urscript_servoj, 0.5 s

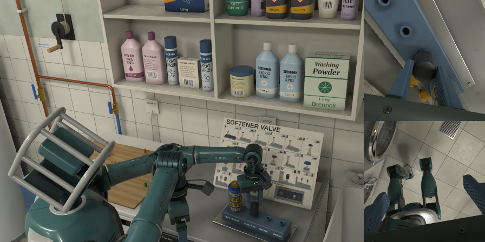R joints 152 42 -110 111 -41 98 -116, 311 -165 345, 0 0 -100, 0 -100 0, 110. L joints 92 13 -87 38 -91 93 -66, 637 170 107, 0 -1 -100, -100 1 0, 32. Torso joints 360. Base. Camera 212 -1007 1092, 14 88 -45, 98 -20 -9
servoj([2.6523, 0.7392, -1.9167, 1.9312, -0.7084, 1.7141, -2.0279]) # right
rq_move(0) # right
servoj([1.6076, 0.2258, -1.5226, 0.6573, -1.5872, 1.6312, -1.1486]) # left
rq_move(180) # left
set_torso([0.360])
set_base([0.000, 0.000, 0.0000])

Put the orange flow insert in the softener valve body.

servoj([1.6074, 0.2323, -1.5223, 0.6692, -1.5871, 1.6315, -1.1516]) # left
rq_move(145) # left
set_base([0.000, 0.000, -0.0002])
